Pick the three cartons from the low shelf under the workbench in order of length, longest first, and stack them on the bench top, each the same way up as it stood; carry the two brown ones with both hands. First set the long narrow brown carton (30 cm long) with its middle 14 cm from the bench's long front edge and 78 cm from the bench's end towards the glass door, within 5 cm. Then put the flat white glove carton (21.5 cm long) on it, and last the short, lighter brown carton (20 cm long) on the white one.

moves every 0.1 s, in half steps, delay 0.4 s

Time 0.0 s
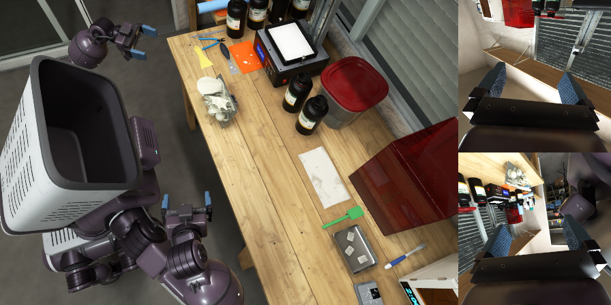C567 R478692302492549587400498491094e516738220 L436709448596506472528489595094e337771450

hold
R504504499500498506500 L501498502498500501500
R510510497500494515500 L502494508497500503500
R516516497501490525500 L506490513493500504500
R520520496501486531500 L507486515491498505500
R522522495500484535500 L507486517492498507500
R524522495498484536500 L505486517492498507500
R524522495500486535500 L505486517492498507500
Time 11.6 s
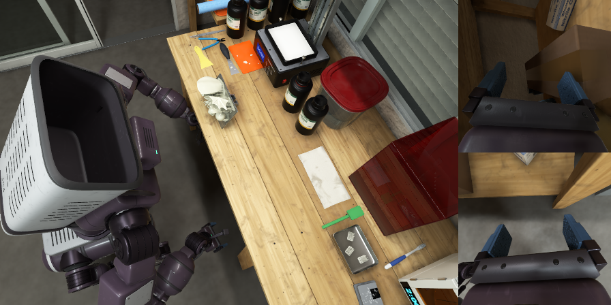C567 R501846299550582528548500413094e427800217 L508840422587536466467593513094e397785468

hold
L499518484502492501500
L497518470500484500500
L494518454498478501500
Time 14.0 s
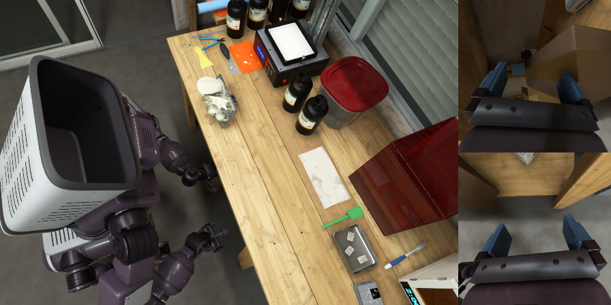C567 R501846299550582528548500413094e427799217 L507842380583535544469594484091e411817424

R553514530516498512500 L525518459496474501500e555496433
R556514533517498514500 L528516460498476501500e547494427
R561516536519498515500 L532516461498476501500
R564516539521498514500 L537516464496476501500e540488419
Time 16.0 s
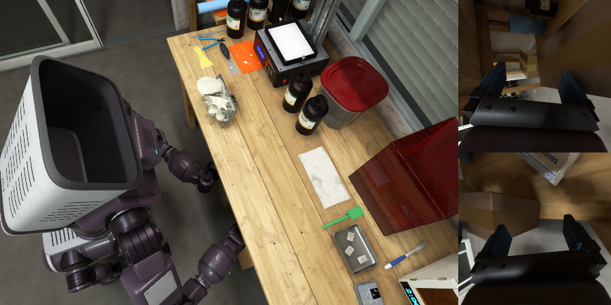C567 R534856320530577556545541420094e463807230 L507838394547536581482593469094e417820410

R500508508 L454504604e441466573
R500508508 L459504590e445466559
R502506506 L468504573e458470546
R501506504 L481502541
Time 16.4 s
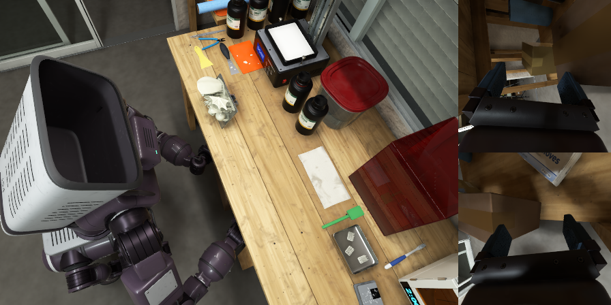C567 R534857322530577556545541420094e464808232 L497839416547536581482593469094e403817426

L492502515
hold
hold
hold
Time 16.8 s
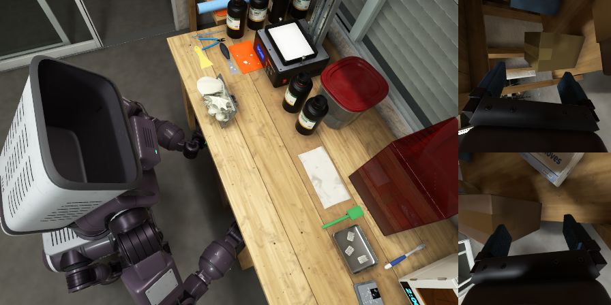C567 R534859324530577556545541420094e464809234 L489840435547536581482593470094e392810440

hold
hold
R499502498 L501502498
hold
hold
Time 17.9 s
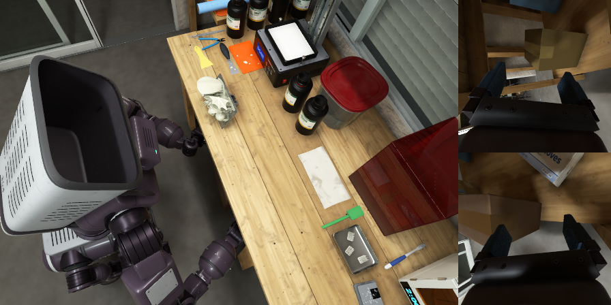C567 R534859324530577556545541420094e464809234 L488840437547535581482593470094e391809440

R500508506499500498500 L513524502462496493500
R498508507 L513524500462496491500e496500501
R498508507 L513524500462494491500e495498504
R498508507 L513524500462494491500
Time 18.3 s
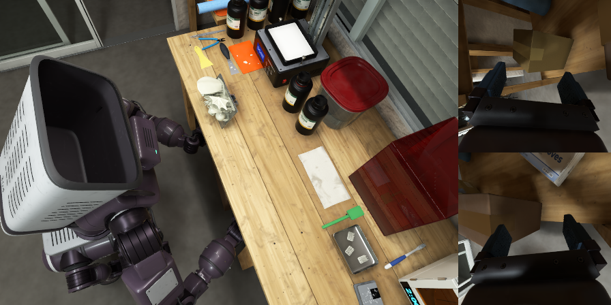C567 R534860325530577556545541420094e464810235 L490844437547548574487586451094e390810439

R500508506499500498500 L513524500462496491500
R498508507 L513524500462496491500
R498508507 L513524500462496493500
R498508507 L513524500462496493500
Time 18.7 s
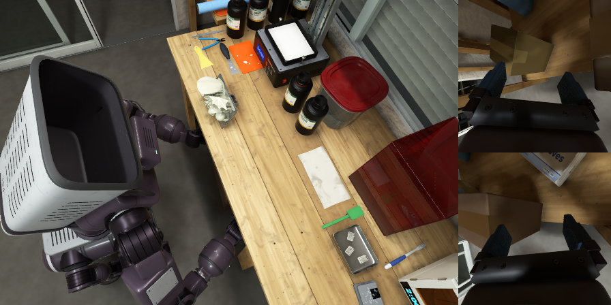C567 R534862327531577556545540420094e464811236 L493849437548564560494570429094e389810439

R498508507 L513522500462496491500
R498508507499500498500 L513522500462494491500
R498508507 L513522500462494491500
R498508507 L513522500462496491500
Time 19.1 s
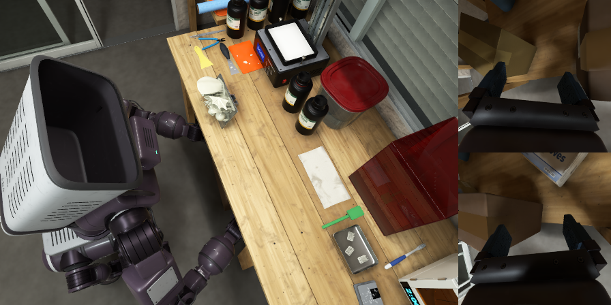C567 R534863328531577556545540420094e463811238 L495854437551575542501548412094e388810438

R500508506 L515520500462496491500
R500508506501500498500 L514520498462496493500
R500506508 L513520500464496492500
R497506511 L511518496466496492500
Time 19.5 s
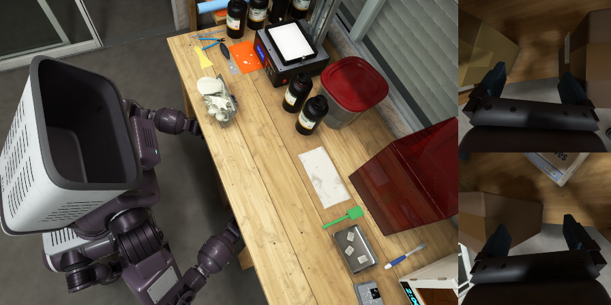C567 R533865329532577556546539420094e463812240 L498859437554581522507522403094e388810439

R495504518 L513514488471496494500
R492504530 L515508473484498496500
R489500539 L514500462
R488490537 L510488464
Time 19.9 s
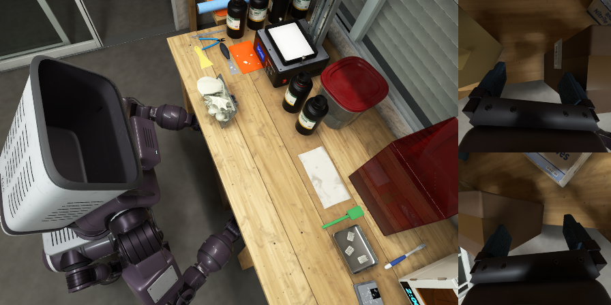C567 R533867331533576556546539420094e462813241 L501863437559581502511494401094e389809441

R486480538500498500500 L511478461
R490466536 L511466461
R490458535 L512460463
R489470533 L510470465
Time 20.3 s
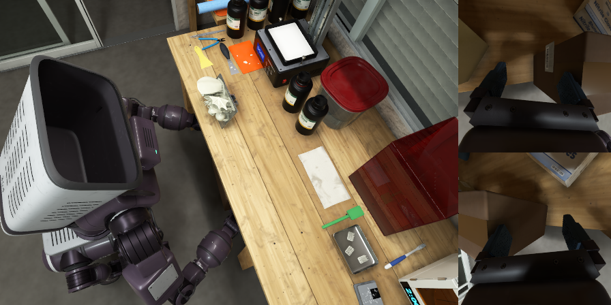C567 R532867335533576556546539420092e462815245 L503865434561579493513481403091e390809440

L510486465493506496500
hold
hold
hold
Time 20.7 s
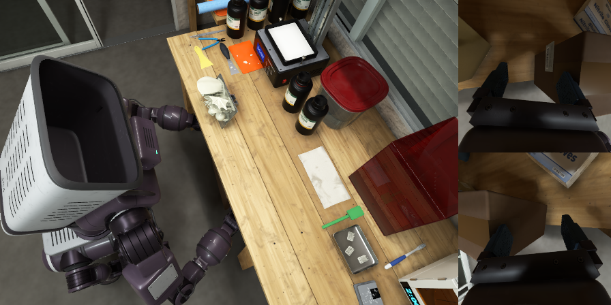C567 R532863336533577554545537419088e461815245 L503860433560580496515484402088e390810440

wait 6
R471488521 L492488454
R449482509 L471482440
R422476492 L443476423
R409472482 L430470415
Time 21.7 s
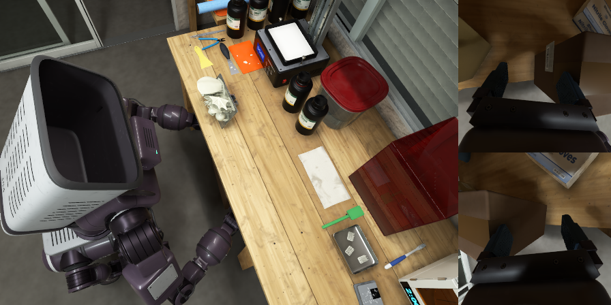C567 R532862336534577554545537419089e461815245 L503859433560580496515484402088e390810440

R398470475 L417470408
R400466474 L419464406
R408458472 L422458403493504496500
R418448471504494501500 L430446400493502496500
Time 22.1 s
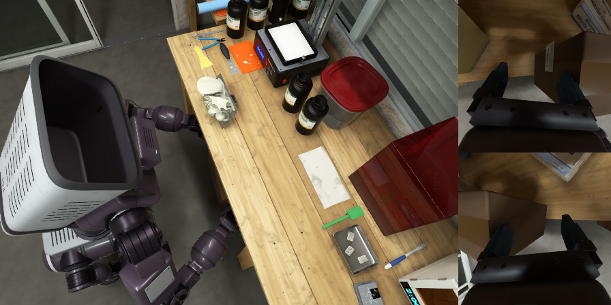C567 R525860332534577554545537419088e455814240 L496857429560580496515484402088e382810438

R424442469504492501500e457456440 L434438399
R428440470 L439436402492502494500
R437446478506492500500 L450444411
R449458491 L462454424e464490463
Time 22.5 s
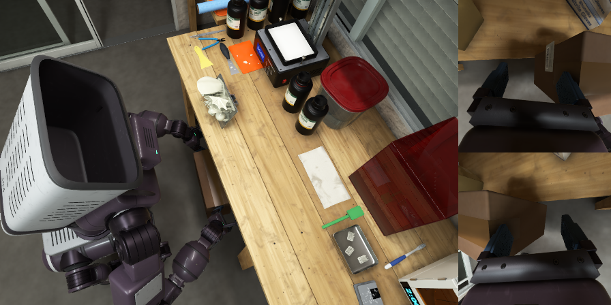C567 R506854320534577554545537419088e438808227 L478851416560580497515484402087e364808430

R469476507 L484472442491504497500e483496480
R482488522 L500484458
hold
hold
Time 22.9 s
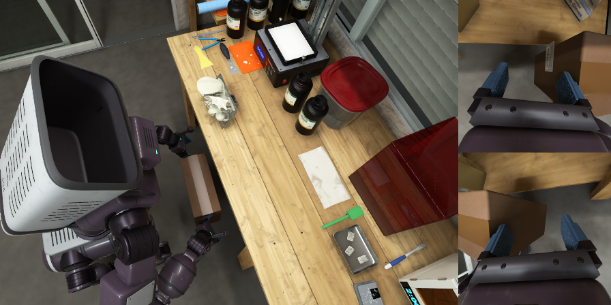C567 R494843308532577555548537420088e429796213 L463841404560580499518485403087e350805420

hold
R490488530504496499500 L512486469492506494500
R491476532e499508517 L513476469e507498489
R493464531506496498500e499498517 L515462468491506492500e508490485
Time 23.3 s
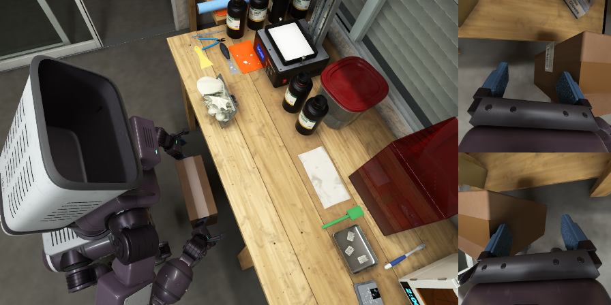C567 R491841305532577555548537421087e427792210 L460838400560580499519485403087e347803418

R493454531506496498500e501488516 L513450469e508480485
R491450532e501484516 L512446469492506494500e507476489
R491438532506496498500e503480516 L513436469e510474491
R488436531e502478512 L511434467492506494500e510472491
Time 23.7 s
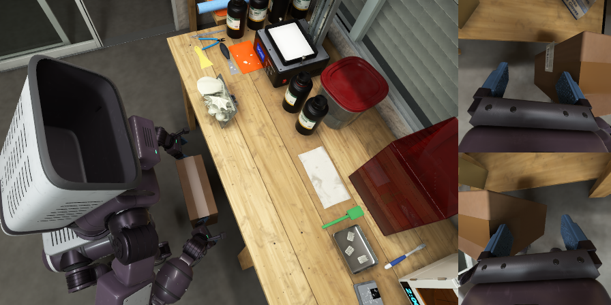C567 R492838306532577555548537420087e427792210 L460836401561579499518485403086e347803417

R490442530e502478514 L511442467492506494500e507472489
R488450531e501480516 L511448467e507470489
R488452529e499478517 L508450466e506468492
R486450529504496501500e500476515 L508446466e506466492
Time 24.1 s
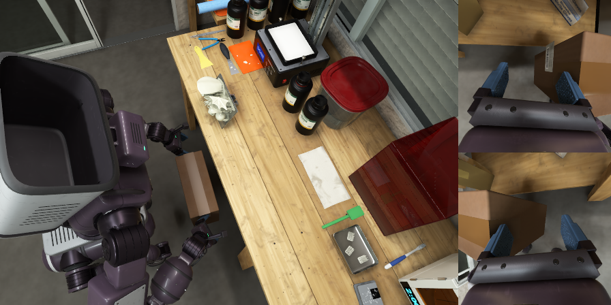C567 R493827306534576556549537421087e427786210 L461825401562578499518485403087e347797416

R486450529e500474515 L508446466e506466492
R486450529e500474515 L508448466e506466492
R485452532e499474517 L507452467e504466493
R484452530e499474517 L507452467e503464491
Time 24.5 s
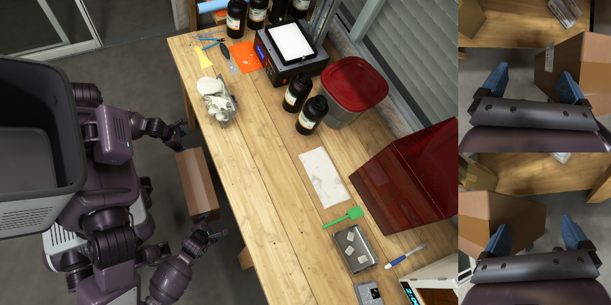C567 R493817306534576556549536421088e426779210 L461814401562578500518485403087e348790415

R486452529e498472515 L507450467e505464490
R484452530e500472515 L506450465e505464490
R484454530e499472517 L506452465e506464492
R484456530e499472517 L506454465e505464490
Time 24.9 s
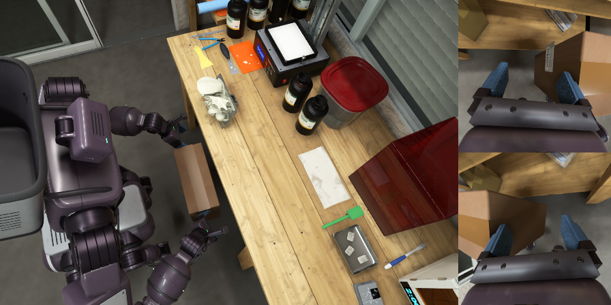C567 R493807306534576556549536421088e426770210 L461805401563578500518485403087e348782415

R484458530e499472517 L508456464e505464490
R484458530e499470517 L508456464e507464489
R484460530503496503500e499470517 L506456465491506499500e505464490
R484458530e500470519 L506454465e505462490
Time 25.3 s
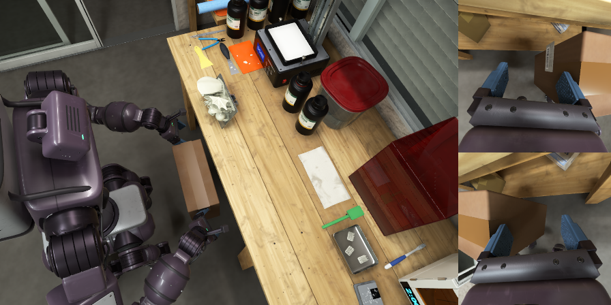C567 R493798306534576556549536421088e425762210 L461796401562578500518485403087e347774414

R482458531e499468517 L506456465e505462488
R482464529505494503500e497468518 L506462465491508497500e504462486
R482472529e495470518 L505470463e502462487
R484484530503496503500e497482518 L506482465491506499500e504476486
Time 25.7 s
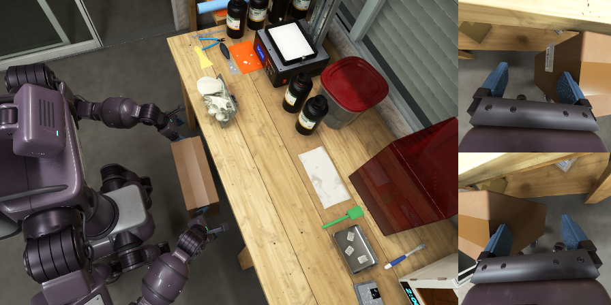C567 R492790306534576555548536420088e425754211 L461788401562579500519485403087e347765413

R484494530 L506492465e505492490
hold
hold
hold
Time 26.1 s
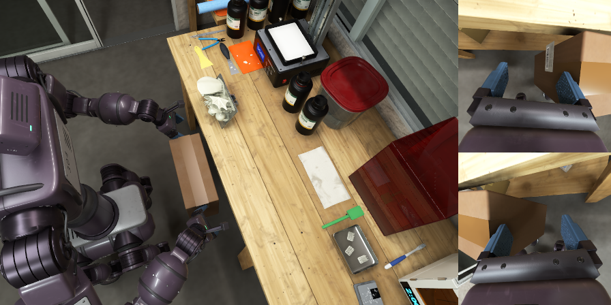C567 R492784305533577555548537420088e424745211 L460782401561579499518484403087e346756412

hold
hold
hold
hold
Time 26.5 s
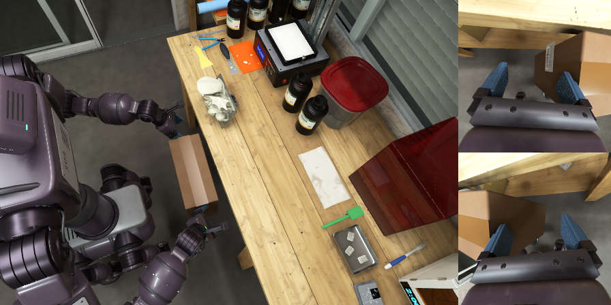C567 R491785305532577554548537420088e423744212 L459782400560580499519484403087e346755412

hold
R489472524 L514470458
R490448516 L518446449
R495420504506496500500 L522416437
R496406495 L524400430493508496500
R499394490 L527388425
R499392490 L527388423492508494500
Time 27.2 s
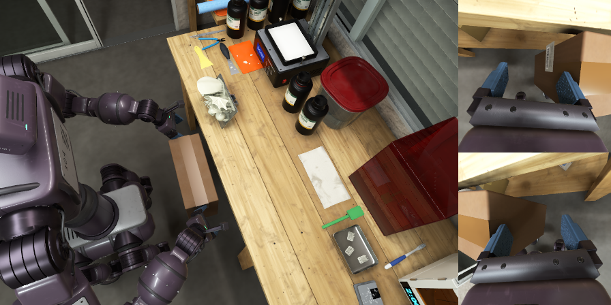C567 R491783305532578554547536420088e424744211 L460781400560580499519484403087e346755412

R499392490506496498500 L527388425
R499394490 L527388425492508494500
R500396487504496499500 L525390425
R500396487504496499500 L525390425492508494500
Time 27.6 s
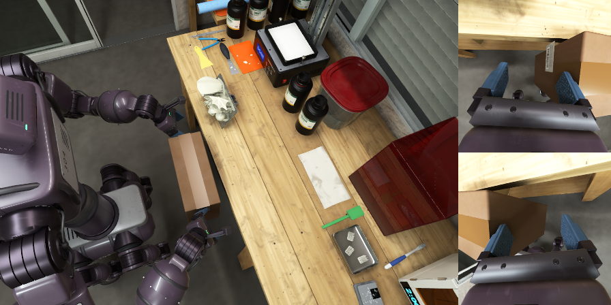C567 R493766298532577555547537420088e427736203 L462763393560580498518485403087e355756412

R501396489504496499500 L526392427494508494500
R505404494 L532400434494508494500
R526432517504498499500 L554426456
R549460544e571506539 L578454482494510494500
